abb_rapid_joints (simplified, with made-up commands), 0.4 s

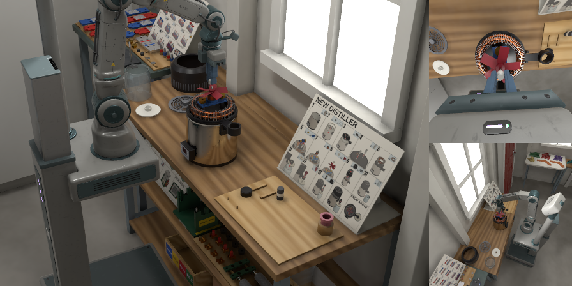R joints 10 1 11 119 -1 60 -3, 424 2 308, 0 -1 -100, 7 -100 1, 17. Torso joints 525. Base. Camera -460 -1819 1363, 37 75 -55, 90 -44 0
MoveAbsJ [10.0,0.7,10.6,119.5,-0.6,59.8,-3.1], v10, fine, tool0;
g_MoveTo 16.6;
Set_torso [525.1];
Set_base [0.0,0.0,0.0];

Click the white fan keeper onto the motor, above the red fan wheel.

MoveAbsJ [10.0,1.7,10.5,119.3,-0.5,59.4,-3.1], v10, fine, tool0;
g_MoveTo 6.6;
Set_base [0.0,0.1,0.0];
